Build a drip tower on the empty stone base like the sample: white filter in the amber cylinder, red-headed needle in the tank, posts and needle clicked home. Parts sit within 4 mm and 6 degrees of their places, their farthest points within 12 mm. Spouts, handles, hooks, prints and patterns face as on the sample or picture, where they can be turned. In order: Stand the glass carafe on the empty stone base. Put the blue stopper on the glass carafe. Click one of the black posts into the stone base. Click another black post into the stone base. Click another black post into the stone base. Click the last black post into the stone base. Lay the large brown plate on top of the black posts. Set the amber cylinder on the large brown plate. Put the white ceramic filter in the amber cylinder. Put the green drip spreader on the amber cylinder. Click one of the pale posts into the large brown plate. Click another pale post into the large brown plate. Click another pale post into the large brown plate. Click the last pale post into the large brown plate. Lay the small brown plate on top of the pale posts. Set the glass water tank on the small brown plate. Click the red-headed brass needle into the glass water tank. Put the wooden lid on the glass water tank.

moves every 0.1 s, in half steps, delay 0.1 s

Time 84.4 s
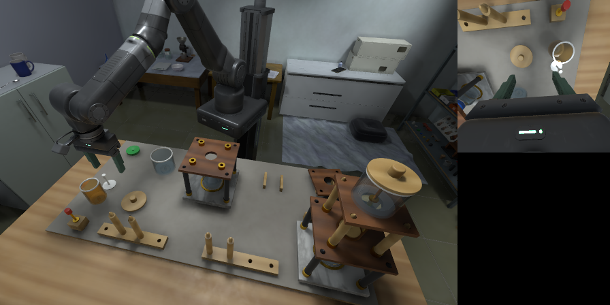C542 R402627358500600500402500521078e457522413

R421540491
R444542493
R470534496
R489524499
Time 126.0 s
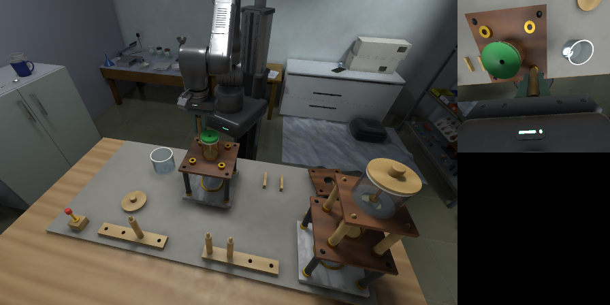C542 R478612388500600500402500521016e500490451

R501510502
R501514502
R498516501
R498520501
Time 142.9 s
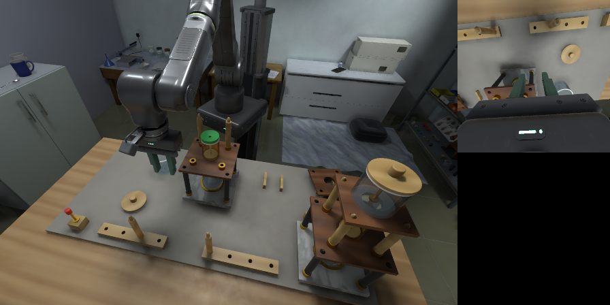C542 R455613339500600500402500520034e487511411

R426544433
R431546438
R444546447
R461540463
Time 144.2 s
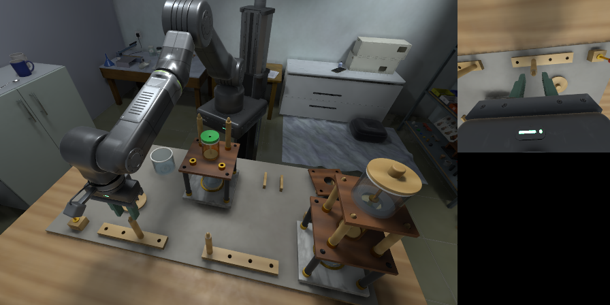C542 R435630320500600500402500521034e476533394

R499536502
R499546502
R501550502
R501552502
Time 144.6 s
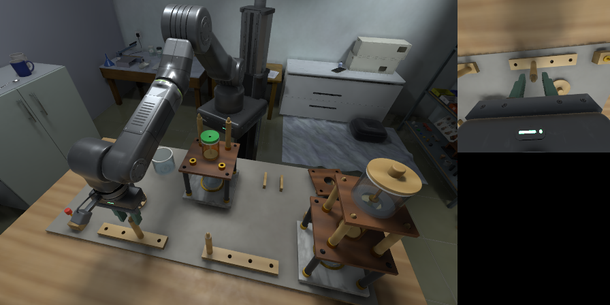C542 R435639321500600500402500521034e475537392

R501548502
R501540502
R501530502
R501522502
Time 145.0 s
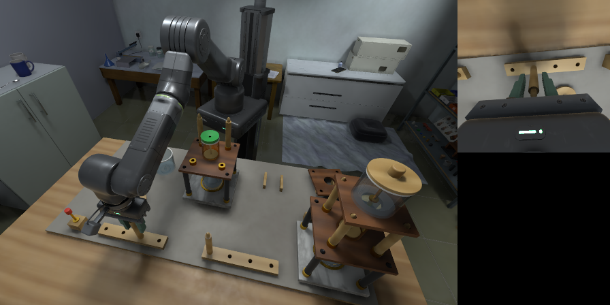C542 R435648321500600500402500521034e474541389

R499516502
hold
R501500502
hold
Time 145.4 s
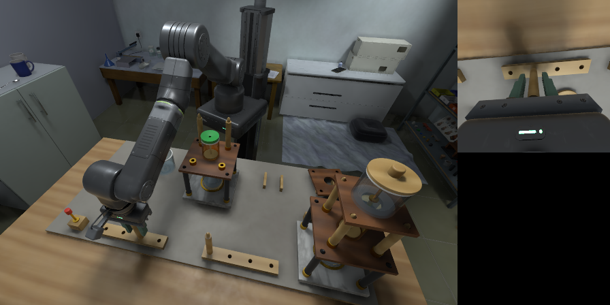C542 R435652320500600500402500521034e474543388

hold
R499498502500500500466
hold
hold
hold
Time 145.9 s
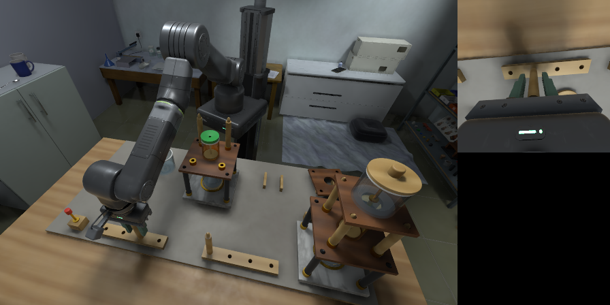C542 R435652321500600500402500521026e474543388

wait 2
R501496502
R501488502
R501474504
R504454507
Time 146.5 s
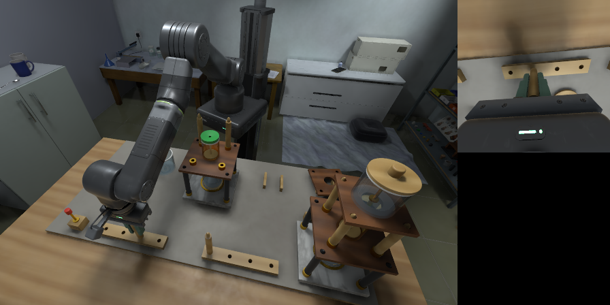C542 R435651321500600500402500521016e474541389

R510440514
R522428527
R534422542
R543422552
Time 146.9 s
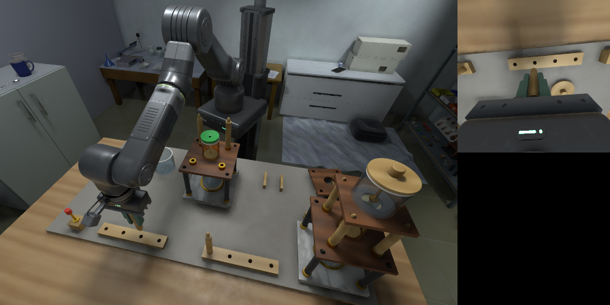C542 R438638324500600500402500521016e478529396

R549428559
R552436562
R555440564
R555440566
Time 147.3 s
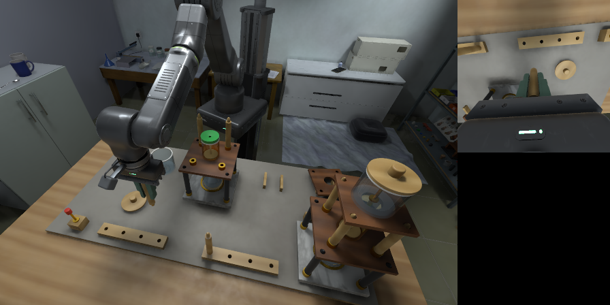C542 R448624335500600500402500521016e483517406

R556440568
R556442568
R556444568
R553450564
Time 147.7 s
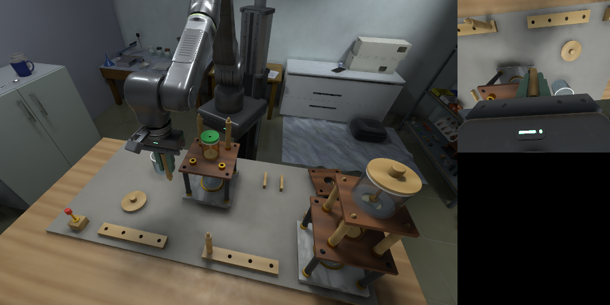C542 R461611351500600500402500521016e493501425

R550460561
R541480551
R532496539
R519510524
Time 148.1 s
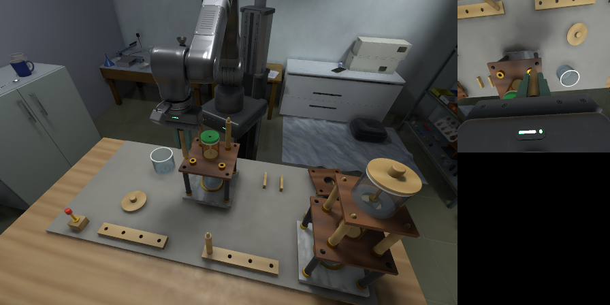C542 R471604362500600500402500521016e497495436

R509516510
R501514504
hold
hold
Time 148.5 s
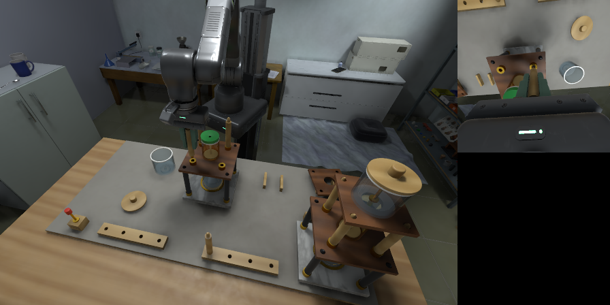C542 R473607364500600500402500521016e498495436

R501498502
hold
R501502502
R501508502
R502510501
